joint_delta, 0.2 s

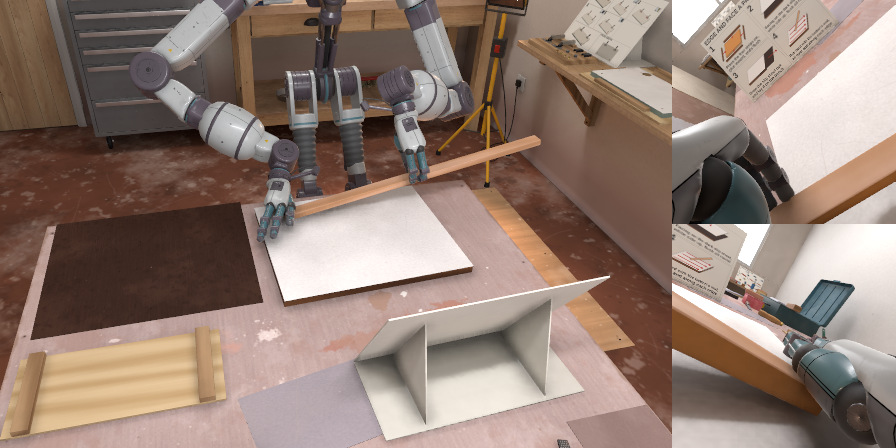R joints 44 57 -74 112 -26 -74 114, 595 -318 727, 44 -12 -89, 78 -43 45, 33, tips 67 130 90, 37 177 119, 6 189 125. L joints 37 23 -42 123 -4 -99 41, 577 70 867, 3 17 -99, -100 -1 -4, 28, tips 17 -32 153, 30 -80 154, 6 -81 154. Torso joints 512. Base. Camera 1862 -552 1678, -78 24 -57, 29 96 2

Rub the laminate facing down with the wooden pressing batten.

R488527493467461529530501t500499501i500500500m500499501 L522449464480468472508485t507472492i500518494m500509497 T497 B500500500
